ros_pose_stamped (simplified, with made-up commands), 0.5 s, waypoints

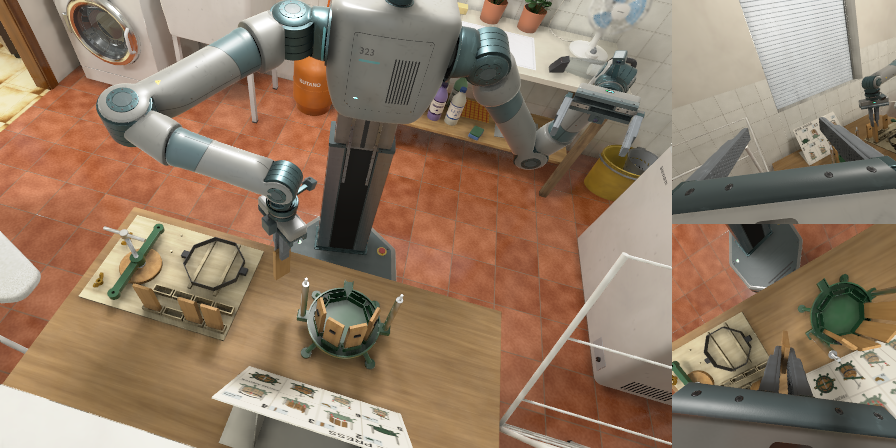R 477 -206 261, 0 0 -100, 74 67 0, 11. L 322 432 605, 87 -48 -7, -49 -86 -16, 128. Base. Camera 1039 -125 1148, -60 4 -80, -7 99 11
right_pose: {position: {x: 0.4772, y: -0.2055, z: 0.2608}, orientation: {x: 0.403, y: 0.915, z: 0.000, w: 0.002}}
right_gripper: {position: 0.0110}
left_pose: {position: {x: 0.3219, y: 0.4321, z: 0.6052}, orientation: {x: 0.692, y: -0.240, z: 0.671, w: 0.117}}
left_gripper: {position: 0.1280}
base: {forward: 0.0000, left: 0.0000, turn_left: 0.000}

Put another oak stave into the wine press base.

right_pose: {position: {x: 0.5103, y: -0.0894, z: 0.2350}, orientation: {x: 0.247, y: 0.969, z: 0.001, w: 0.001}}
right_gripper: {position: 0.0000}
left_pose: {position: {x: 0.3218, y: 0.4332, z: 0.6051}, orientation: {x: 0.691, y: -0.240, z: 0.672, w: 0.117}}
